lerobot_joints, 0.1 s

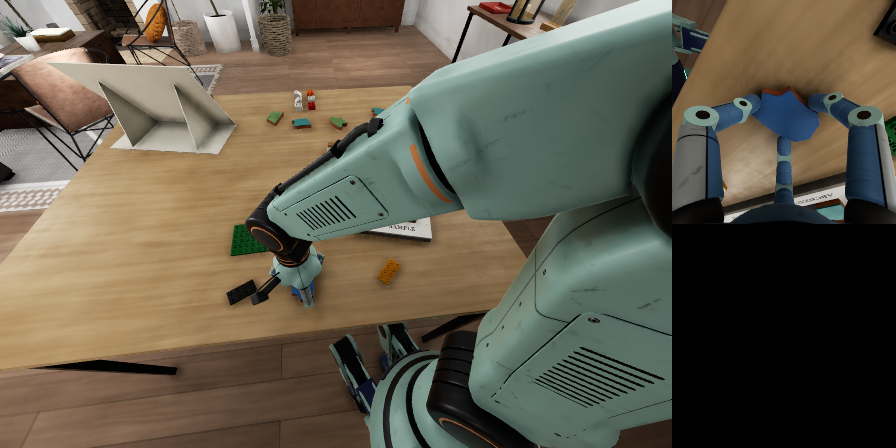R joints -32 -5 131 -10 43 45, 277 162 18, 0 0 -100, 99 -10 0, 59, tips 0 -37 147, 33 19 146, -33 19 147. Torso joints 69. Base. Head -26 54. Camera 73 178 522, 52 -26 -81, -44 -90 0
{"j1.pos": -32.0, "j2.pos": -5.3, "j3.pos": 130.9, "j4.pos": -10.5, "j5.pos": 43.5, "j6.pos": 44.9, "grip.pos": 42, "thumb_x.pos": 0.0, "thumb_y.pos": -36.7, "thumb_z.pos": 146.8, "index_x.pos": 32.8, "index_y.pos": 19.2, "index_z.pos": 146.3, "middle_x.pos": -32.9, "middle_y.pos": 18.9, "middle_z.pos": 146.7, "t1.pos": 68.6, "forward.pos": 0.0, "left.pos": 0.0, "turn_left.pos": 0.0, "pan.pos": -26.2, "tilt.pos": 54.5}

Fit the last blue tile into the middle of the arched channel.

{"j1.pos": -32.0, "j2.pos": -5.3, "j3.pos": 130.9, "j4.pos": -10.5, "j5.pos": 43.5, "j6.pos": 44.9, "grip.pos": 29, "thumb_x.pos": 0.0, "thumb_y.pos": -29.2, "thumb_z.pos": 144.9, "index_x.pos": 24.9, "index_y.pos": 14.7, "index_z.pos": 144.9, "middle_x.pos": -24.5, "middle_y.pos": 14.2, "middle_z.pos": 144.4, "t1.pos": 68.6, "forward.pos": 0.0, "left.pos": 0.2, "turn_left.pos": 0.0, "pan.pos": -26.2, "tilt.pos": 54.5}
